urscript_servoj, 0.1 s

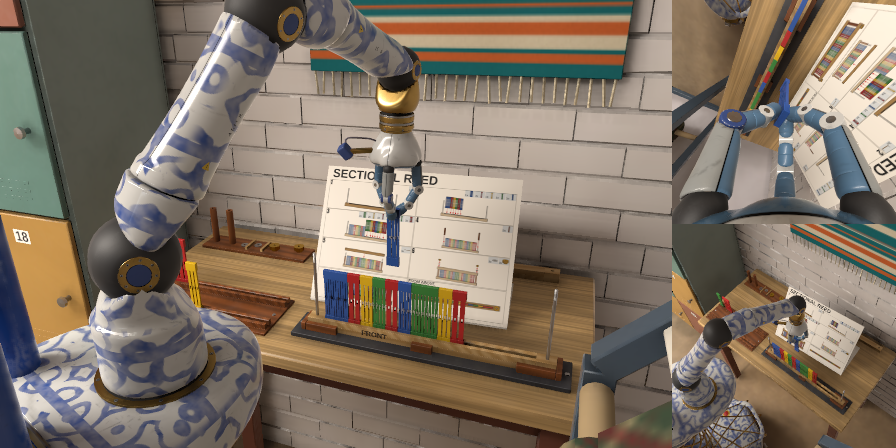R joints 27 30 30 90 -15 66 -13, 542 -41 264, -2 1 -100, 94 34 -2, 4, tips 0 -12 146, 6 7 144, -6 7 143. Torso joints 586. Base. Camera -251 -632 664, 67 63 -39, 67 -74 -3
servoj([0.4643, 0.5179, 0.5237, 1.5703, -0.2627, 1.1512, -0.2323])
rq_move(249)
set_thumb([0.000, -0.012, 0.146])
set_index([0.006, 0.007, 0.144])
set_middle([-0.006, 0.007, 0.143])
set_torso([0.586])
set_base([0.000, 0.000, 0.0000])

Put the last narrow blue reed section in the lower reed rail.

servoj([0.5170, 0.5588, 0.4954, 1.4661, -0.2747, 1.2168, -0.3297])
set_thumb([0.000, 0.007, 0.135])
set_index([-0.010, -0.006, 0.131])
set_middle([0.010, -0.006, 0.131])
